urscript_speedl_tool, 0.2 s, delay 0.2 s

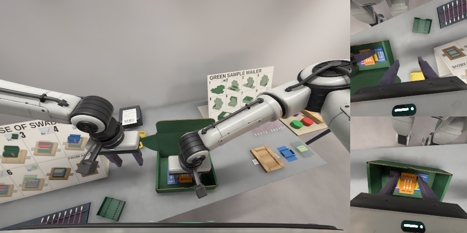R 43 526 136, -1 100 -1, -100 -1 -6, 67. L -167 434 164, 0 100 0, -100 0 -6, 67. Base. Head 0 48. Camera 572, 0 74 67, 100 0 0

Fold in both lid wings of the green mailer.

speedl(in_tool([0.000, 0.000, -0.100, 0.00, 0.00, 0.00]), a=5) # right
rq_move(122) # right
speedl(in_tool([-0.005, -0.008, -0.047, 0.00, 0.00, 0.59]), a=5) # left
rq_move(122) # left
set_base([0.000, 0.000, 0.00])
set_head([0.00, 0.00])
